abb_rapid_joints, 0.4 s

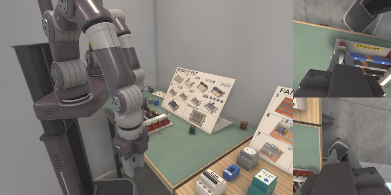R joints 45 11 49 96 0 25 -5, 294 -423 988, 0 0 -100, -64 -77 0, 36. L joints -48 28 34 97 1 21 -103, 302 -83 957, 0 0 -100, -50 87 0, 21. Torso joints 814. Base. Camera 341 -788 1361, 1 93 -38, 100 -3 -6
T_ROB_R: MoveAbsJ [45.0,10.9,48.8,95.6,0.1,24.9,-5.2], vmax, fine, tool0;
T_ROB_R: g_MoveTo 36.0;
T_ROB_L: MoveAbsJ [-48.1,28.5,33.5,96.9,0.8,20.9,-102.7], vmax, fine, tool0;
T_ROB_L: g_MoveTo 20.8;
Set_torso [814.4];
Set_base [0.0,0.0,0.0];

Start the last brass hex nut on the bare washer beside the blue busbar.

T_ROB_L: MoveAbsJ [-36.7,20.5,34.1,104.0,-0.2,21.0,-101.8], vmax, fine, tool0;
T_ROB_L: g_MoveTo 17.8;
Set_base [-0.1,0.0,0.0];
